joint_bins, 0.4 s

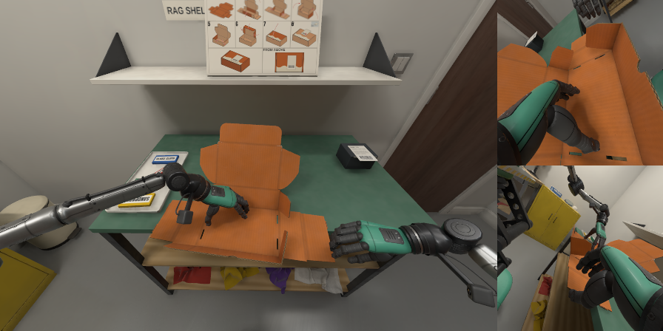R joints -24 56 17 113 122 -72 -85, 322 -249 865, 6 47 -88, 13 87 48, 41, tips 15 19 124, 21 76 126, 4 76 126, -13 74 122, -27 78 109. L joints 65 51 -74 110 82 -54 -24, 440 70 856, 2 1 -100, -24 97 1, 96, tips 18 9 123, 21 -106 124, 3 -111 125, -12 -107 121, -28 -105 102. Torso joints 256. Base. Head 0 33. Camera 140 0 1320, 77 0 -63, 0 -100 0

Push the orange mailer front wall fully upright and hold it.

129 128 127 127 128 128 128 186 128 121 128 128 135 128 128 135 128 128 138 128 128 134 127 147 131 122 165 88 88 243 255 127 129 128 128 128 128 129 132 128 128 128 128 128 128 128 128 128 128 128 128 128
